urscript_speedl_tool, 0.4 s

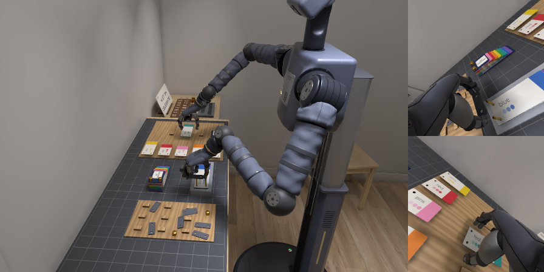R -77 723 1464, 1 100 0, -100 1 8, 67, tips 15 6 125, 24 88 126, 6 88 126, -10 40 66, -21 39 60. L -30 699 982, -1 100 0, 100 1 -8, 55, tips 15 -10 124, 24 -80 125, 6 -80 125, -10 -41 61, -21 -40 55. Base. Camera 802, 0 47 88, 100 0 0

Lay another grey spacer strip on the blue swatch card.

speedl(in_tool([-0.139, 0.038, 0.045, 0.00, 0.00, 0.00]), a=5) # right
rq_move(77) # right
set_thumb([0.000, 0.000, 0.000]) # right
set_index([0.000, 0.000, 0.000]) # right
set_middle([0.000, 0.000, 0.000]) # right
set_ring([0.000, 0.000, 0.000]) # right
set_little([0.000, 0.000, 0.000]) # right
speedl(in_tool([0.034, 0.040, 0.014, -0.01, 0.01, 0.02]), a=5) # left
rq_move(149) # left
set_thumb([0.000, 0.000, 0.000]) # left
set_index([0.000, 0.000, 0.000]) # left
set_middle([0.000, 0.000, 0.000]) # left
set_ring([0.000, -0.003, -0.003]) # left
set_little([0.000, 0.000, 0.000]) # left
set_base([0.000, 0.000, 0.000])
